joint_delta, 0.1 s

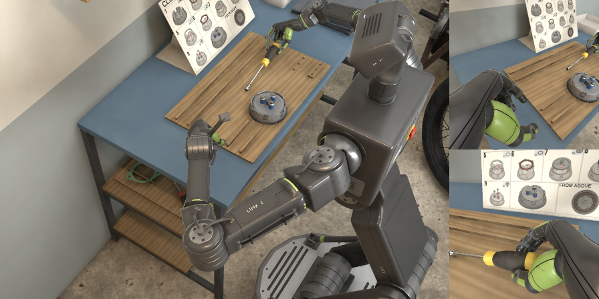R joints 49 57 -63 37 145 -58 -39, 538 -457 61, 1 67 -74, 100 1 1, 23, tips 16 27 124, 24 66 125, 7 65 125, -10 43 56, -22 42 50. L joints 69 66 -83 122 -98 33 -133, 412 109 199, -21 -60 -77, -94 33 0, 23, tips 15 -20 124, 15 -73 125, 7 -44 74, -10 -41 66, -21 -39 60. Torso joints 466. Base. Camera -167 980 1434, 34 -53 -78, -84 -55 1

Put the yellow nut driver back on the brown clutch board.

R490448553406462463461485t501517495i498491497m500492497r500500500l501499500 L499500500500499499500500t500500500i500500500m500500500r500500500l500500500 B500500500
